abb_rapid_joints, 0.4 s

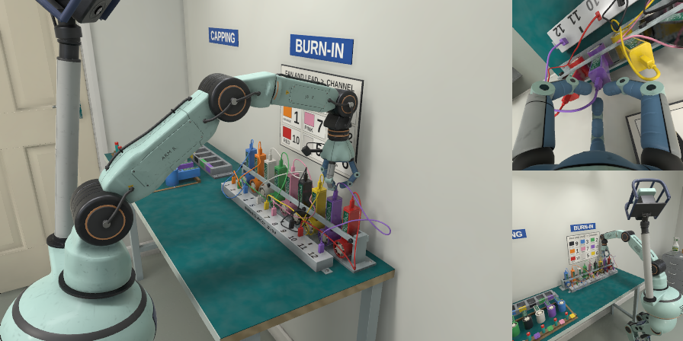R joints 1 38 56 -3 76 -30, 609 -21 195, -1 -5 -100, 87 50 -3, 19, tips 0 -18 133, 15 9 132, -15 8 132. Torso joints 208. Base. Camera -126 -873 683, 45 82 -37, 88 -48 -1
MoveAbsJ [0.9,37.6,56.5,-2.7,76.0,-30.0], vmax, fine, tool0;
g_MoveTo 19.1;
Set_thumb [0.0,-17.9,132.8];
Set_index [15.1,8.9,132.3];
Set_middle [-15.0,8.5,132.4];
Set_torso [207.8];
Set_base [0.0,0.0,0.0];

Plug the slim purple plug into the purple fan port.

MoveAbsJ [0.9,37.7,57.7,-2.7,74.4,-30.0], vmax, fine, tool0;
g_MoveTo 3.3;
Set_thumb [0.0,-8.8,132.9];
Set_index [8.2,4.4,132.4];
Set_middle [-8.1,5.0,132.5];
Set_base [-0.2,-0.1,0.0];
